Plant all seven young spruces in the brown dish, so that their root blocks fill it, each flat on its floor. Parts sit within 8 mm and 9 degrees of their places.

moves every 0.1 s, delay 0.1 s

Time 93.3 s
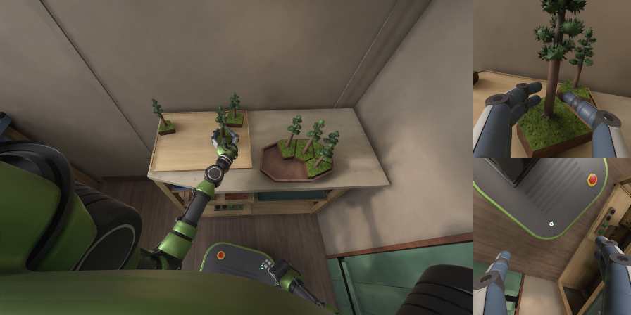C559 R546775243488598516443480579126t500425646i512574647m488574647e576650205 L484671385480508598598497520033t500525645i512476646m488475647e444656248

L502501500500480499500
L503501501499476500500
L503502500499475500500
L503501500499474500500
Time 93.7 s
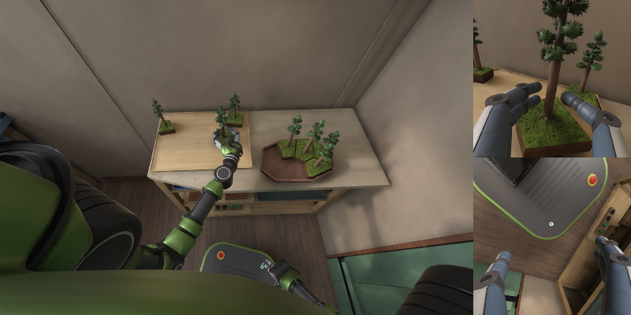C559 R546775243488598516443480579126t500425646i512574647m488574647e576650205 L484671386460507591591495540033t500525645i512476646m488475647e446656256

L503500500500474500500
L503499500499476501500
L502499500498479502500
L502499500497484503500
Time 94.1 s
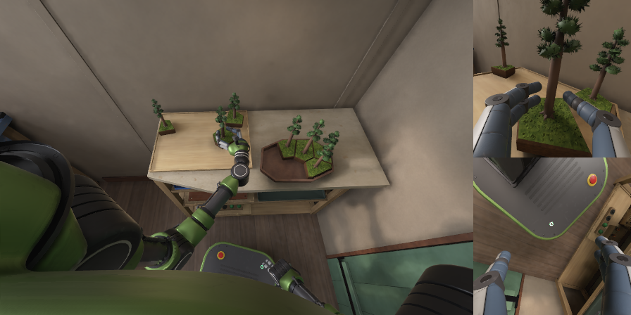C559 R546775243488598516443480579126t500425646i512574647m488574647e576650205 L485671385438507578578496563033t500525645i512476646m488475647e453656265

L501499500498489503500
L500500500498493502500
hold
hold
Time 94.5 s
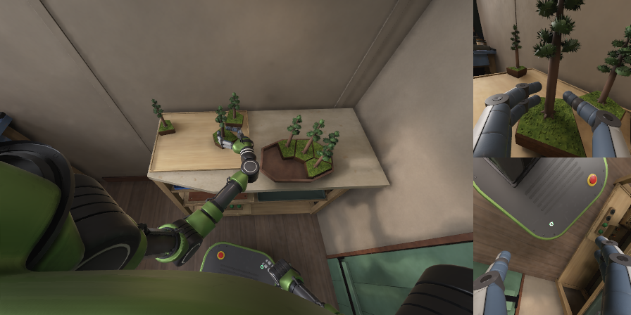C559 R546775243488598516443480579126t500425646i512574647m488574647e576650205 L485671385429507570570499572033t500525645i512476646m488475647e457655269

hold
hold
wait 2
Lt500496500i500505500m500505500
hold
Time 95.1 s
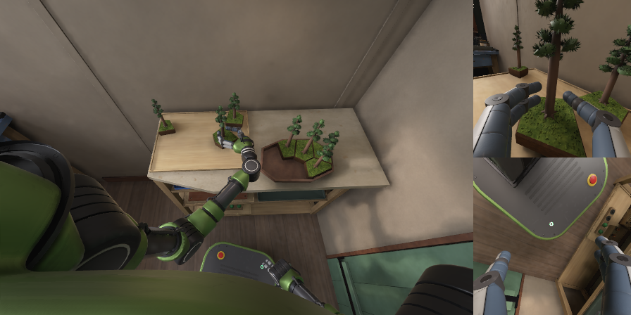C559 R546775243488598516443480579126t500425646i512574647m488574647e576650205 L485671385428507569569500573031t500525645i512477646m488476647e457655269

Lt500496500m500505500
Lt500496500i500505500m500505500
Lt500496500i500505500m500505500
Lt500496500m500505500
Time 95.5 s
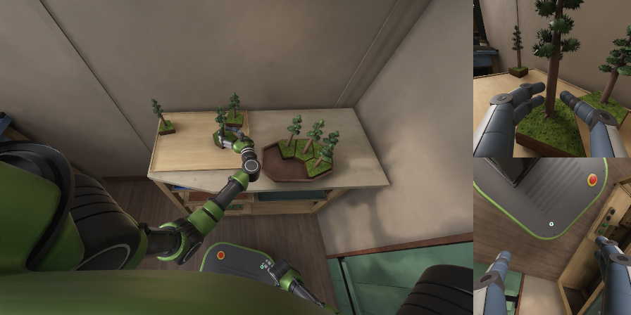C559 R546775243488598516443480579126t500425646i512574647m488574647e576650205 L485671385428507569569500573020t500519645i512483646m488482647e457655269

Lt500496500i500505500m500505500
Lt500496500i500499500m500500499
L500499499t500496501i500499500m500499500
Lt500496500
Lt500497499i500504499m500504499
